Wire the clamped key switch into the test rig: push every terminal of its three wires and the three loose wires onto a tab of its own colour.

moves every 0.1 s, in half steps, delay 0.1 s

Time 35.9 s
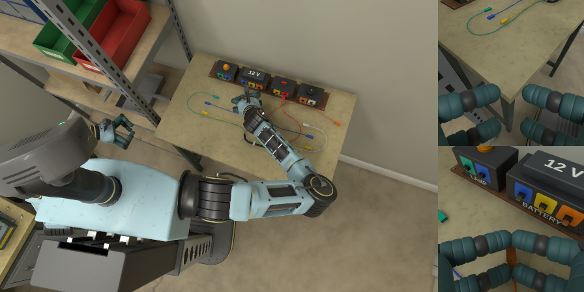C571 R499735376487563577599500517000t519494609i519507609m481509609r481493609e543681270 L390722340578557525531500405017t519517609i519483609m481483609r481517609e339709252

R530496503502574499500
R534500508502564499500e440578515
R538504515499550498500e447564519
R533506519499532498500e462542518
R525504519499518498500e476524518
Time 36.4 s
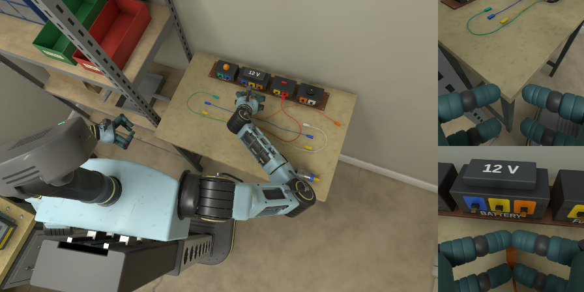C571 R506734377524561575595500470000t519494609i519507609m481509609r481493609e533697271 L390723340578557525531500405017t519517609i519483609m481483609r481517609e339709252

R518502517
R512500519500504500500
R510498520
R507498517
R504498511
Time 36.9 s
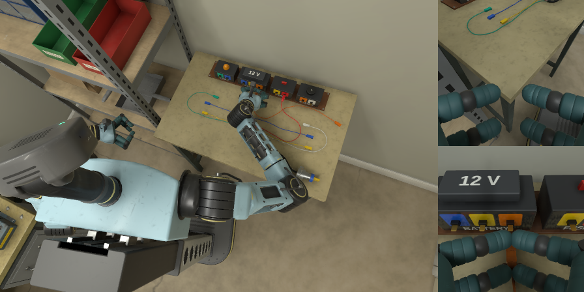C571 R511735382530561573593500462000t519494609i519507609m481509609r481493609e530700274 L390723340578557525531500405017t519517609i519483609m481483609r481517609e339709252

R502498506
hold
hold
Ri500498499
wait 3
R497498497
hold
hold
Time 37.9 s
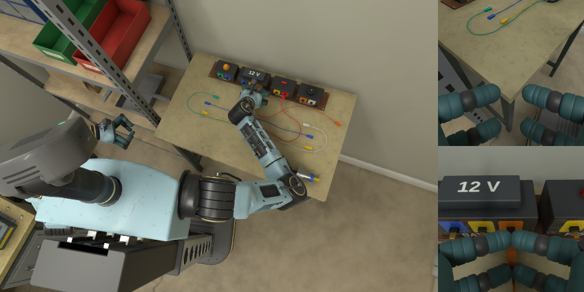C571 R511735383530561573593500462000t519494609i519507609m481509609r481493609e529700275 L390723340578557525531500405017t519517609i519483609m481483609r481517609e339709252

hold
R500500500500502500500
R500500500500506500500
R503500501500510500500
R500498500500510500500
R500498500
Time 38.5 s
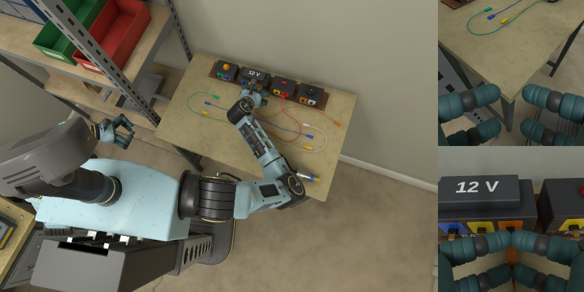C571 R511735384532562572591500459000t519494609i519507609m481509609r481493609e528701276 L390723340578557525531500405017t519517609i519483609m481483609r481517609e339709252

R501498504
R505498509
hold
R502498506502500499500
R500496500513500494500e491512486
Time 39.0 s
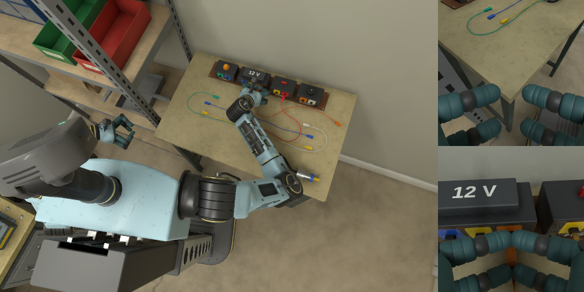C571 R512735385534562571590500457000t519494609i519507609m481509609r481493609e527702277 L390723340578557525531500405017t519517609i519483609m481483609r481517609e339709252

R499496498524500490500e478524469
R499496496534500487500e467534454
R498496494539500485500e457540449
R498496492541500483500e448542447
R498496492539500484500e443540451
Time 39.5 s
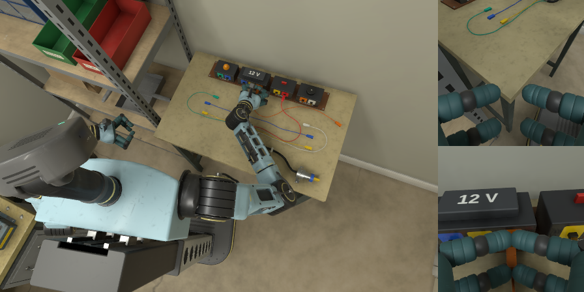C571 R512734385538545581590502457000t519494609i519507609m481509609r481493609e522706271 L390723340578557525531500405017t519517609i519483609m481483609r481517609e339709252

R499496498527500487500e450532468
R504498507e462522485
R508500518e467518502
R512500526e466516513
R513498527e469516516
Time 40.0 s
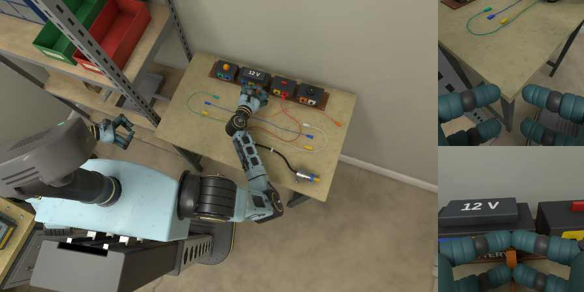C571 R512733386540530586591502458000t519494609i519507609m481509608r481493608e513713265 L389722339578557525531500405017t519517609i519483609m481483609r481517609e339709252

R513498527e474512517
Re483508514
hold
R504504505e482508495
R498504494t500500499e472512484
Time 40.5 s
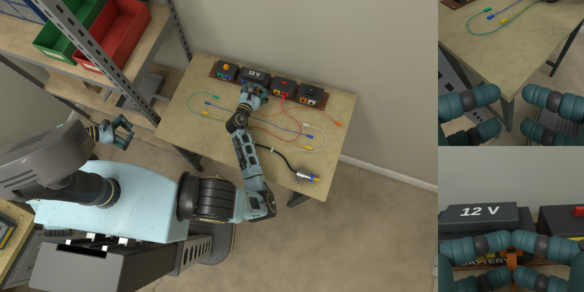C571 R513732388540531586590502457000t519494609i519507609m481509606r481493606e509715266 L389722339578557525531500405017t519517609i519483609m481483609r481517609e339709252

R496504487e466512477
R495504485e470510478
R496502487e480506483
Rt500501500e489504491
hold
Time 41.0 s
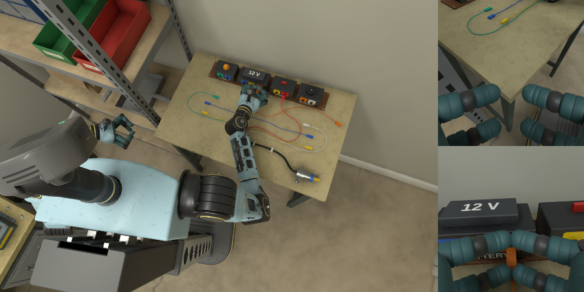C571 R512733386540530587591502458000t519493608i519507609m481509609r481493609e504717263 L389723340578557525531500405017t519517609i519483609m481483609r481517609e339709252

hold
hold
hold
Ri500499499m500500499r500500499
R501498502t500496500i500503500m500504500r500496500
Rt500491500i500508500m500508501r500491501
